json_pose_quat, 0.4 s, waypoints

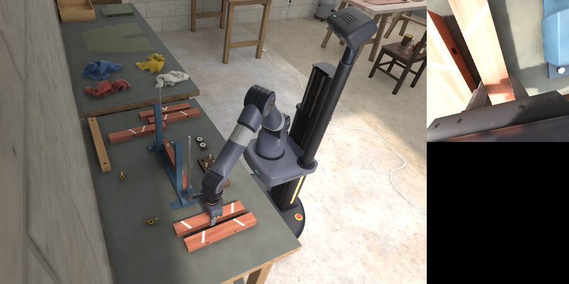R 513 259 780, 0 -1 -100, 1 -100 1, 45. Base. Camera 841 846 1789, -35 -66 -67, -91 41 7
{"arm": {"position": [0.513, 0.259, 0.780], "rotation": [0.003, 1.000, 0.006, 0.001], "gripper": 0.045}, "base": [0.000, 0.000, 0.000]}

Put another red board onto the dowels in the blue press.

{"arm": {"position": [0.513, 0.258, 0.785], "rotation": [0.002, 1.000, 0.006, 0.002], "gripper": 0.035}}
